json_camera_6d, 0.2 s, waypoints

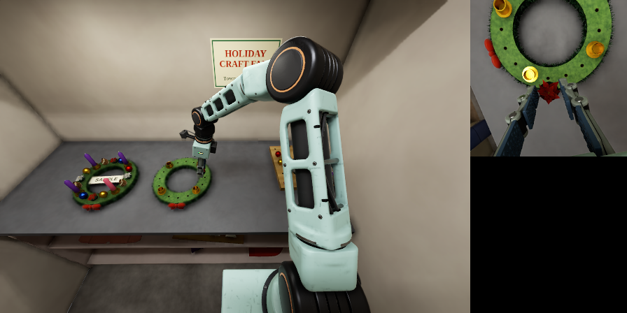R -148 57 763, -18 68 71, 7 -71 70, 38. Base. Camera 726, 0 -70 -72
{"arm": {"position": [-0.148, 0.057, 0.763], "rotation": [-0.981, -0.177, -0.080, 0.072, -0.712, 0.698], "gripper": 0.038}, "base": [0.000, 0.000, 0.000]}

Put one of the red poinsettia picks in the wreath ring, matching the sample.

{"arm": {"position": [-0.178, 0.071, 0.749], "rotation": [-0.979, -0.066, -0.194, -0.090, -0.711, 0.698], "gripper": 0.031}, "base": [0.000, 0.000, 0.000]}
